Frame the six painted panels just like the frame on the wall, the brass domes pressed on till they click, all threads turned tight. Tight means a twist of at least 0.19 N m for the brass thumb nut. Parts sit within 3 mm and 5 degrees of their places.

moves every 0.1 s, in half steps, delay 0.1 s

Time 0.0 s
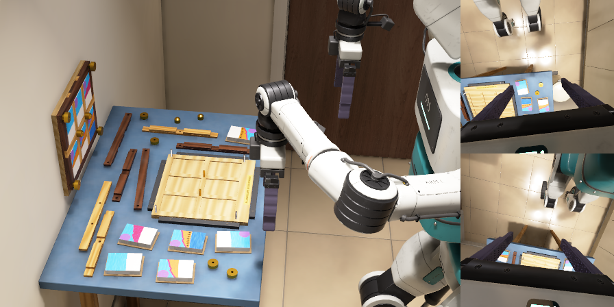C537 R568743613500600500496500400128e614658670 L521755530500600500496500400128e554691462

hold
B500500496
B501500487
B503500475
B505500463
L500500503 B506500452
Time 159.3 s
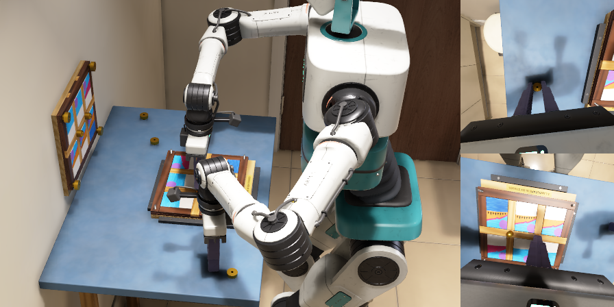C537 R482796594499600500489500401000e497722668 L492804535500600500492500600022e522720469

R500524503 L497492500
R500514503 L497480500
R499496501 L499460499
R499478504500500500540 L501442501499498499500
R495470512500500500540 L505446512499492499500
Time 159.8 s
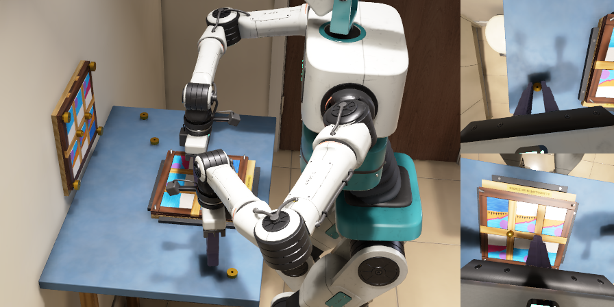C537 R482795594500600500489500401000e497722668 L491798535500600500491500600022e523719468

R486476525500500500540 L510462528500484500500
R472488547500500500540 L519482557500468500500
R460498569500500500538 L529498585500450500500
R453502581 L536508601500440500500
R449500585 L539512607501436499500
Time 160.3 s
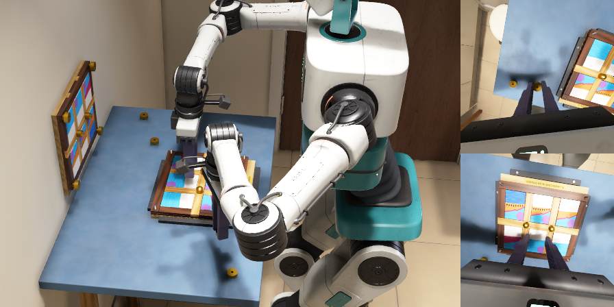C537 R475791607500600500489500401042e498718677 L497791550500600500462500592022e513720475

R450500587 L536512601501438499500e425538594
R449502588 L529510585500448500500
R449504588 L519506554501466501500
R450506587 L512504526501482499500
R450510587 L505502510501492499500
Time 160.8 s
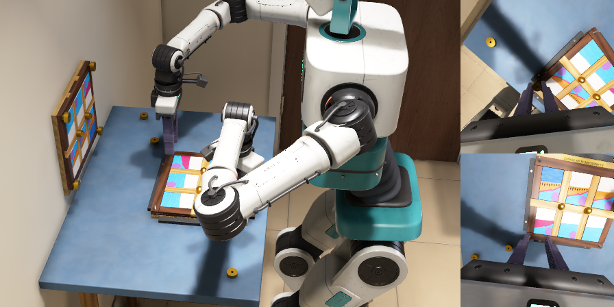C537 R461791631500600500489500401042e504717691 L505794572500600500425500566022e496730497

R450512587
R455512578 L500500500
R464510562
R477506541
R488504519
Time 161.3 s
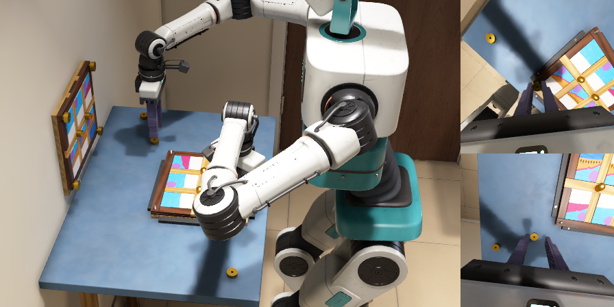C537 R449794652500600500489500401042e508718698 L505794573500600500424500565022e495731498

R495502506
R499500501
R500500500500502500500
hold
hold
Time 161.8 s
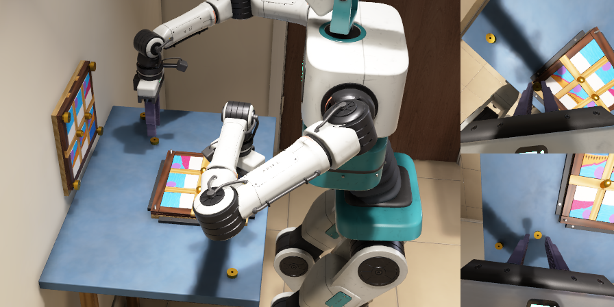C537 R448794654500600500489500401042e508718699 L505794572500600500424500565022e496731498

R500508500 L500504500
R501516499 L497506500
R501528499 L497508500
R500534500 L500506500
R500534500 L499504499
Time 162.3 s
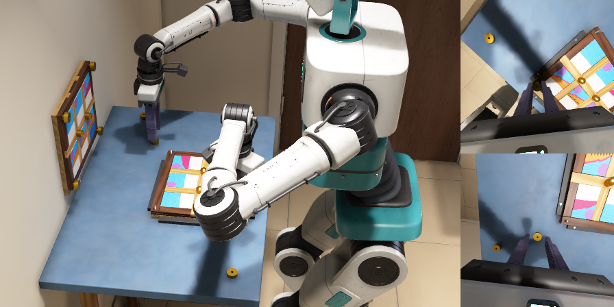C537 R449799653500600500489500401042e508719698 L505795572500600500424500565022e496731498

R500528497 L497502500
R501520499 L499500499
R500510500500500500471 L503500497
R499504501 L504500498
L504502501
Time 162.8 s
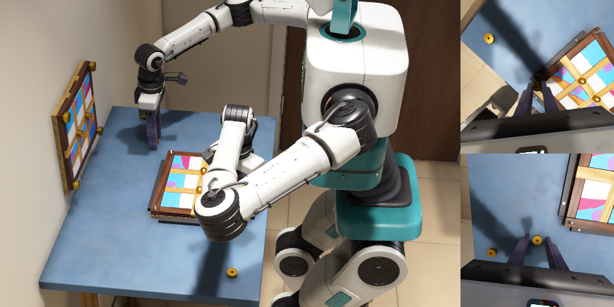C537 R449804653500600500489500401042e508722697 L505795572500600501424500565022e496731497

L502502504
L499502504
L499506501500500500500
L500510497
L500508497
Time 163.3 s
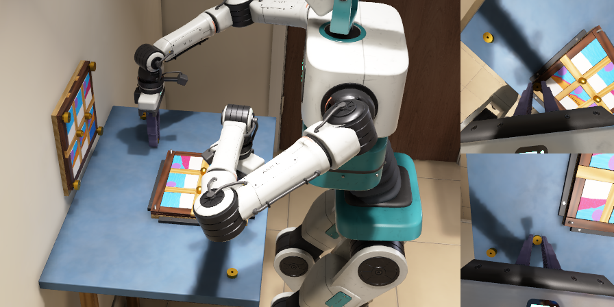C537 R449805653500600500489500401022e508723697 L505796573500600500424500565022e496732498

L500506500
hold
hold
L500500500
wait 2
R500492500
R500482500
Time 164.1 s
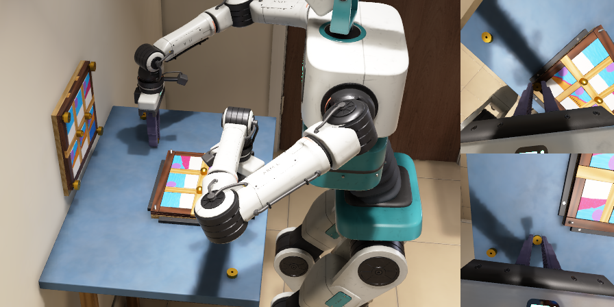C537 R449805653500600500489500401022e508723697 L505798573500600500424500565022e496733498

R500462500
R501446499500498500500
R507450493500494500500
R513464482500486500500
R527484460500472500500
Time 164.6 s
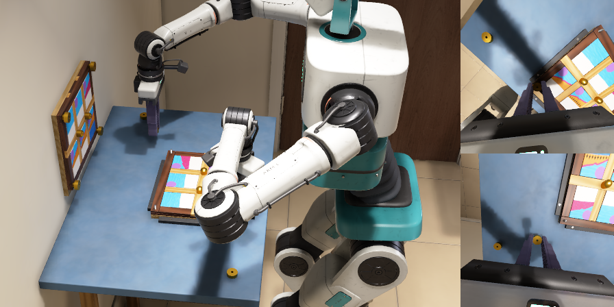C537 R449794653500600500491500400022e508718699 L505798573500600500424500565022e496733498

R542502441501460499500
R547510435501454499500
R543510439499456499500
R530506460499470499500
R517504478499484499500
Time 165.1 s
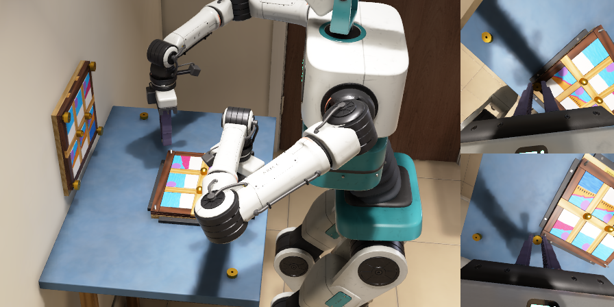C537 R459794638500600500526500404022e507718696 L505798573500600500424500565022e496733498

hold
R501500499500498500500
hold
hold
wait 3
R500502497
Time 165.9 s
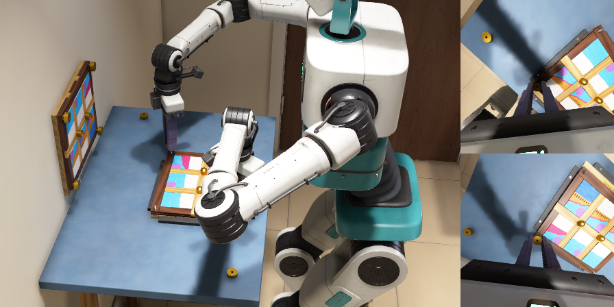C537 R461794635500600500534500406022e506718695 L505798573500600500424500565022e496733498

R500506497
R500508500
R500506500
R497504500
hold
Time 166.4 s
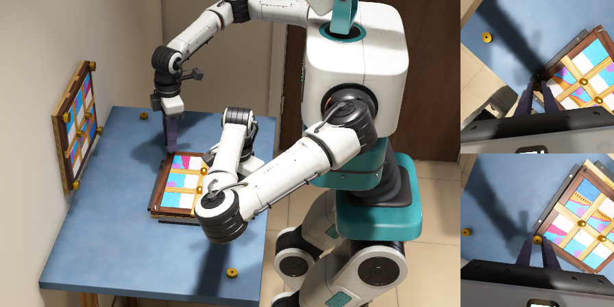C537 R461795635500600500533500406022e506719695 L505798573500600500424500565022e496733498

R500502497
R503502497
R504502498
R504502501
R502502504
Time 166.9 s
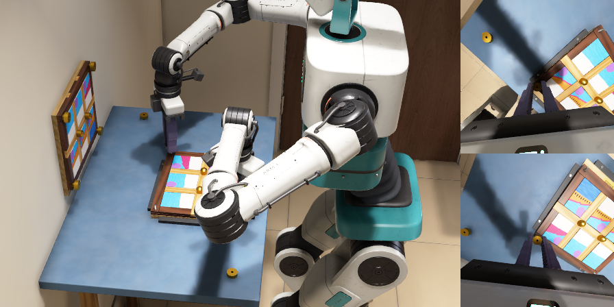C537 R462796635500600500533500406022e506719695 L505798573500600500424500565022e496733498

R499500504
R499504501
R497508500
R499510499
R500508500
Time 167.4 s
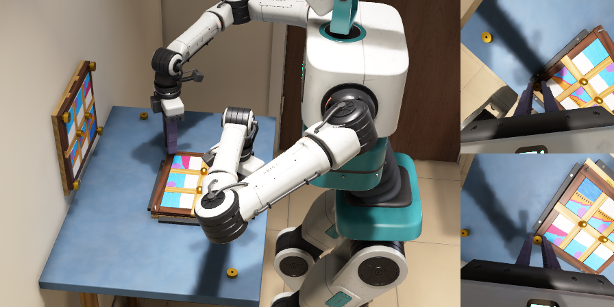C537 R461797635500600500534500406022e506720695 L505798573500600500424500565022e496733498

hold
hold
hold
R499500501500538500500 L500500500500540500500
R499500501500578500500 L500500500500580500500
R499500501500600500500 L500500500500602500500
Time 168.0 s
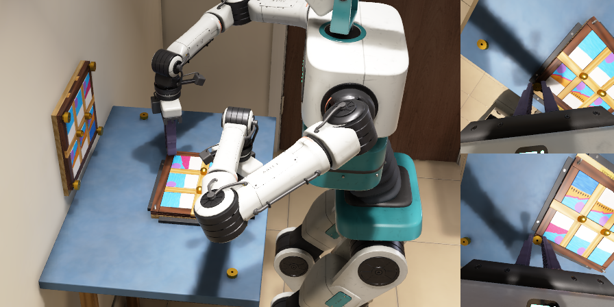C537 R462798635500600500514500401022e506720695 L505798573500600500439500579022e496732498

R500500503500610500500 L500500500500612500500e492476501
R500500503500614500500 L500500500500614500500
R501500501500614500500 L499500499500616500500
R501500501501614501500e500502500 L499500499500616500500e492474503
R501500501500614500500 L499500499500616500500
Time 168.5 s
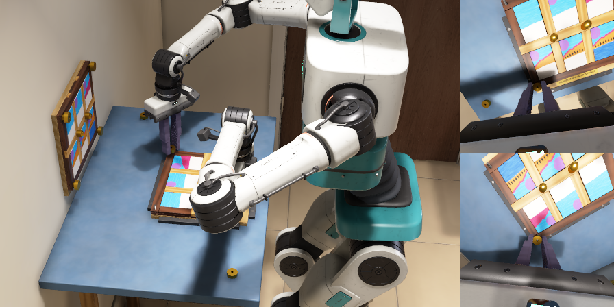C537 R462798635500600500421500439022e507722695 L505798573500600500541500591022e494727498

R501500501500614500500 L499500499500616500500
R503500500500614500500 L499500499500616500500
R503500500500614500500 L499500499500616500500e493476507
R501500499500614500500 L499500499500616500500
R501500499500614500500 L499500499500616500500
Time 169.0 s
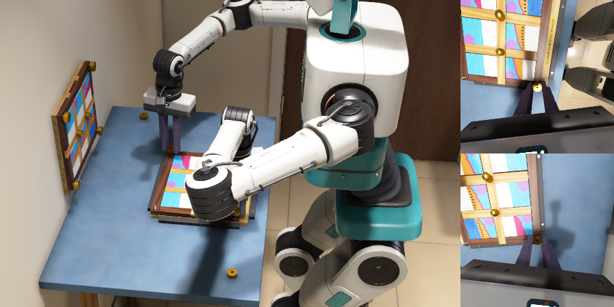C537 R462798635500600500409500542022e507724695 L505798573500600500600500504022e492720500

R501500499500614500500 L499500499500616500500
R500500497500614500500 L499500499500616500500e493474507
R500500497500614500500 L499500499500616500500
R500500497500614500500 L497500500500616500500
R500500497500614500500 L499500501500618500500
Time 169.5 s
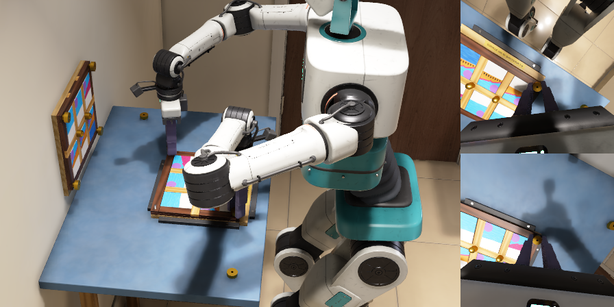C537 R462798635500600500496500600022e508728695 L505798573500600500548500412022e490714501

R498500496500614500500 L499500501500618500500
R498500496500614500500 L500500500500616500500e495476506
R498500496500614500500 L500500500500616500500
R497500497500612500511 L500500500500614500511
R497500497500604500500 L500500500500606500500
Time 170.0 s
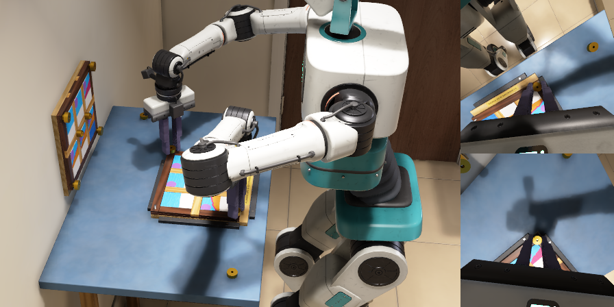C537 R462798635500600500587500550022e509732694 L505798573500600500443500418022e489709503

R497500497500584500500 L500500500500586500500
R497500497500514500500 L500500500500516500500e499492501
R500500500500442500500 L500500500500442500500
R500500500500402500500 L499500501500402500500
R501502501500388500500 L499500499500388500500
